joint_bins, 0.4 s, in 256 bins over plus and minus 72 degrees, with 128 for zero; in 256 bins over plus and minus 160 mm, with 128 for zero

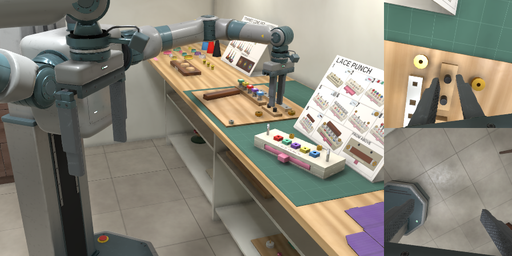R joints -1 116 21 119 -58 93 -145, 400 -450 1072, 0 0 -100, 0 -100 0, 128. L joints 97 72 -96 95 -88 90 -10, 559 532 861, 0 0 -100, -55 -84 0, 32. Torso joints 584. Base. Camera 774 -987 1382, -32 86 -39, 94 35 0

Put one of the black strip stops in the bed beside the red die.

128 128 128 128 128 128 128 255 125 128 127 128 127 125 128 64 128 128 128 128
